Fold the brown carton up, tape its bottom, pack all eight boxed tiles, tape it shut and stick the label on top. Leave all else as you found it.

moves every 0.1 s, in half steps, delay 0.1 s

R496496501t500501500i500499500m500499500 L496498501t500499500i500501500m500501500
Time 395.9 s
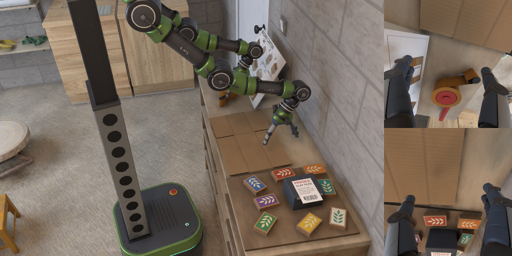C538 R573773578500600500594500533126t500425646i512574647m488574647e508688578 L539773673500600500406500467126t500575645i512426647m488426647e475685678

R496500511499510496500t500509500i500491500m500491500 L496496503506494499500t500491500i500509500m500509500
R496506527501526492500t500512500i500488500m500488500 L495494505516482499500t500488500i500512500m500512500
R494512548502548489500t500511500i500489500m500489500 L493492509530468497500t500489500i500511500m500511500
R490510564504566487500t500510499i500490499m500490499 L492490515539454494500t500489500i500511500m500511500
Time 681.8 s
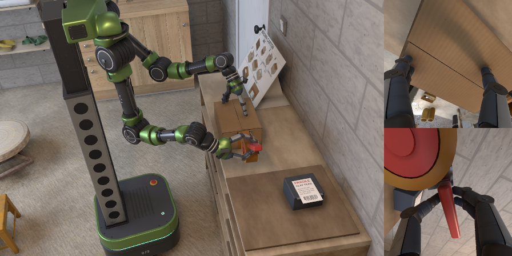C538 R538755543599502510498410543016t500482645i512515646m488516646e414762592 L528768636501600500560500420126t500575646i512426647m488426646e439734679

R498576490539502506500
R498554500525502504500 Lt500499500
R496528511515502504500
R495512517 Lm500504502
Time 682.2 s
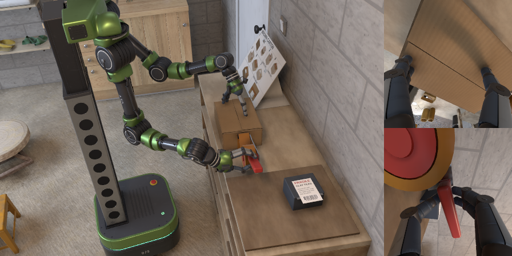C538 R539769540600503509502402518016t500482645i512514646m488516646e415762590 L528768635500600500560500420126t500575645i512425647m488426646e439734679

R497504517 Lt500499501
hold
hold
Li500505501
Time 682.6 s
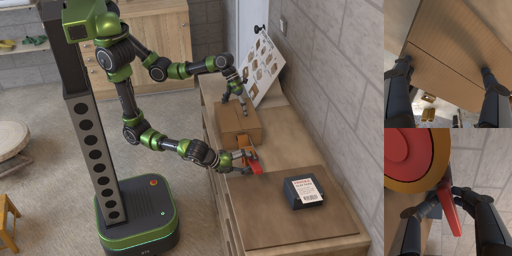C538 R538771541600504508503401516016t500481645i512513645m488517646e415762591 L528768635501600500560500420126t500575645i512425647m488425646e439734679

hold
Li500506501m500505502
R498500511504498501500
R498502511509500503500 Li500506502
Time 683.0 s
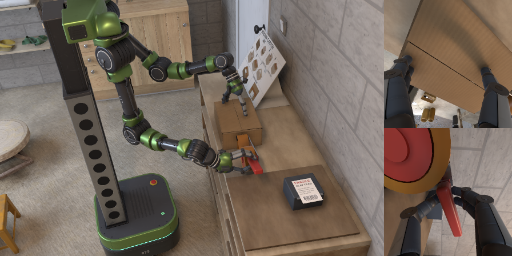C538 R538771541600504508503401516016t500481645i512513645m488517646e415762591 L528768636501600500560500420126t500575646i512426646m488425646e439734679

R498502511511502504500i500490496m500481492
R497504509513504504500 Lm500505503
R497506509515502504500 Lt500500501
R499508508517502503500 Li500505503
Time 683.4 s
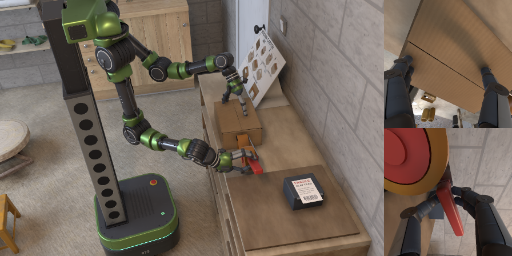C538 R538771541600505507504401511017t500482645i512513645m488518646e415762591 L528768636500600500560500420126t500575646i512427646m488425647e439734679

R499508508515500504500
Rm500479491 Lm500505502
Lt500500499i500504501
Lm500505501
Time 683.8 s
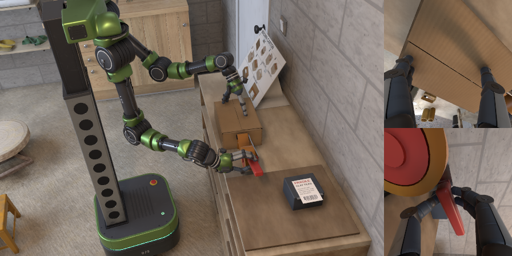C538 R539772541600505506505400504017t500482645i512513645m488518646e415762590 L528768636500600500560500420126t500575647i512427647m488426647e439734679

Lt500501499i500503501
hold
hold
R495504509505500503500
R495506509509500503500
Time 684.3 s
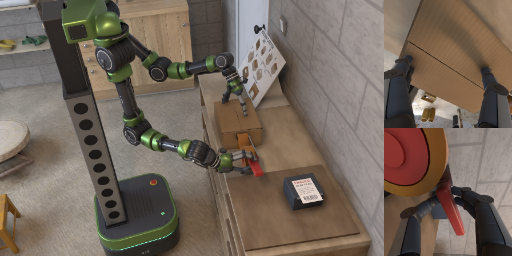C538 R539772541600505506505400504017t500482645i512513645m488518646e416762590 L528768636500600500560500420126t500575646i512427647m488426647e439734679

R495508509511502504500
R496508511513502504500 Lm500506502
R496506511513502504500 Li500503502
R496506511511502504500
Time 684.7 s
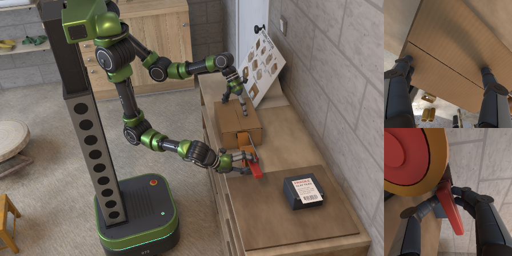C538 R538773541600506505506400499017t500482645i512513645m488518646e416762590 L528768636500600500560500420126t500575646i512427647m488426646e439734679

R496504511509500503500 Li500503501
Li500503501
hold
Rt500522490i500491497 Lm500505502
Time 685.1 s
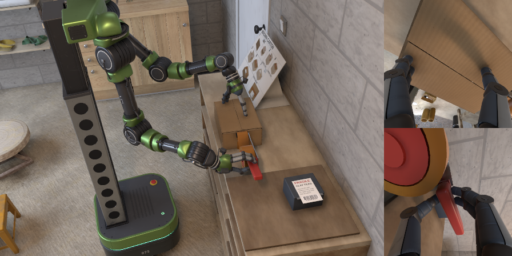C538 R538774541600507504507400495017t500482645i512513645m488518646e416762590 L528768636500600500560500420126t500575646i512426647m488426647e439734679

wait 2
R497476507492502501500
R497452505480502501500 Li500503501
R499422506465502498500
R498404512453500496500
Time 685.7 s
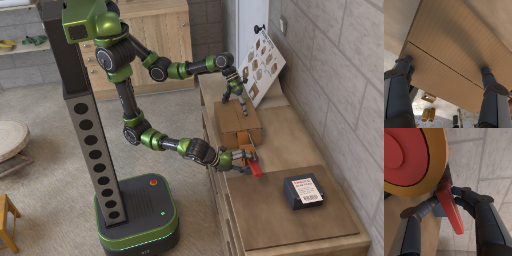C538 R538770541600508503508400502017t500481645i512513645m488518646e415762591 L528768636500600500560500420126t500575646i512426647m488426647e439734679

R499392520444500493500
R497390531440500494500 Lt500500499i500502500
R496394539440498492500
R494398548440498492500 Lm500504501
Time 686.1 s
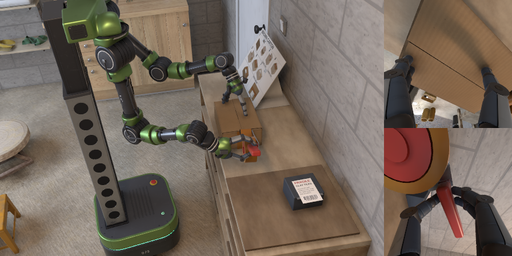C538 R538753544600505501505406534017t500482645i512514646m488517646e414762592 L528768636500600500560500420126t500576645i512427647m488427647e439734679

R493404556438498492500 Li500501501
R492410564438498492500 Lt500500501
R491418570438496492500 Lm500504502
R490424577438496492500
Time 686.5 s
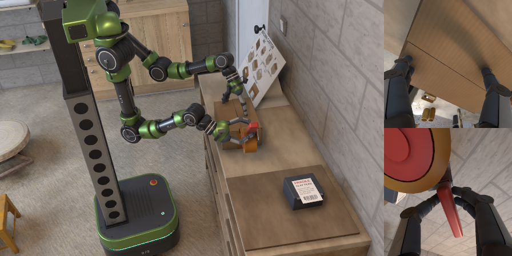C538 R537737554600502502501425566016t500482645i512514646m488517646e411762595 L528768636500600500560500420126t500576645i512426647m488426646e439734679

R489432583438496492500 Lt500499501
R490438589438496494500
R489448593438496494500
R488454597438496494500
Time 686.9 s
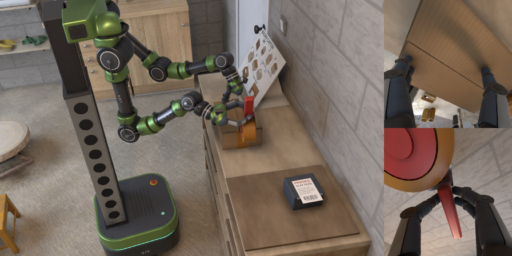C538 R536726568600500504497454589016t500482645i512514646m488517646e407762596 L528768636501600500560500420126t500575646i512426647m488426647e439734679

R486464602442496493500
R487472606446496495500i500488495
R487480595455498495500
R490486577465498496500
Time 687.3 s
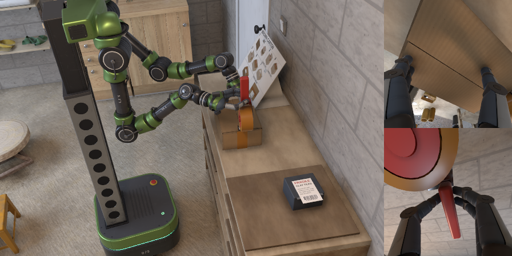C538 R534721585600499506494486599016t500483645i512515646m488517646e403762596 L528768636501600500560500420126t500575646i512426647m488426647e439734679

R494492548479498497500
R496496523
Lt500500499
hold
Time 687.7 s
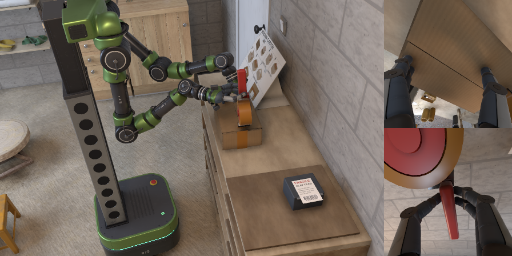C538 R533720592600498507493498600016t500483644i512516646m488517646e402762595 L528768636500600500560500420126t500575646i512426647m488426647e439734679

hold
hold
R497496505492494503500
R495494509487488506500
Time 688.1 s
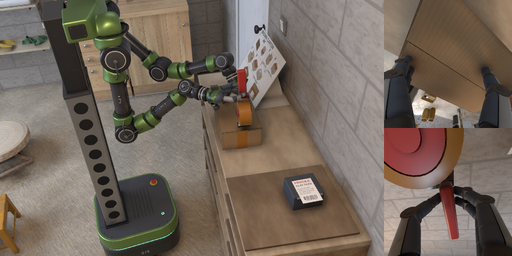C538 R533720592600498507493498600016t500483644i512516646m488517646e401762595 L528768636500600500560500420126t500575645i512426647m488426647e439734679

R496496511487486508500 Lt500500501
R496500511489488506500
R496506511t500520492i500486494m500480492 Li500502500
R495510509
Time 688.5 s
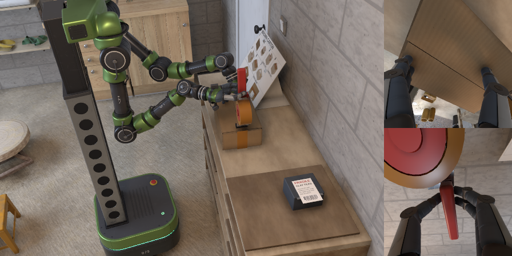C538 R533720594599503514486504599016t500483644i512516646m488517646e401762595 L528768636500600500560500420126t500575646i512426647m488426647e439734679

R497508507
R499508504498500502500
hold
Li500501501
R498506502
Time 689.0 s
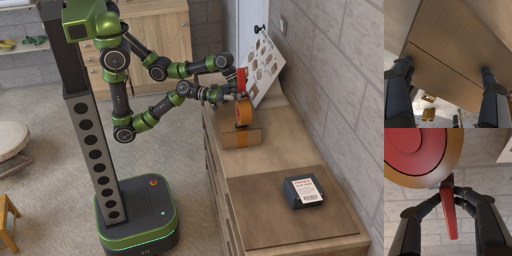C538 R532720595599503515485505599016t500483645i512516646m488516646e400762595 L528768636500600500560500420126t500575646i512426646m488426647e439734679

hold
R498506514 L496496501t500499500
R496506535496502503500 L496468501
R492506560496504503500 L517436505500504500500
R488506577 L555408511502508502500i500499500m500499500
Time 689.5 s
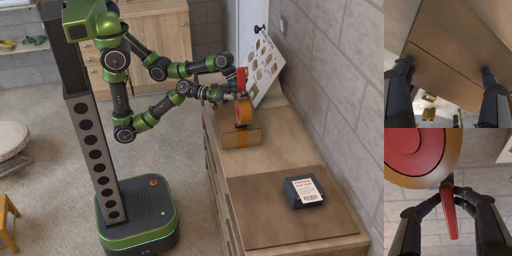C538 R532720597599503515485505599016t500483645i512515646m488517646e400762595 L528767636500600500559500420126t500575646i512427647m488428648e439734679

R488506585 L585388512504514501500t500501500m500497499
R488506589 L600372506506522501500
R488506589 L594358493508532497500m500498499
R488506589 L576346481507540493500
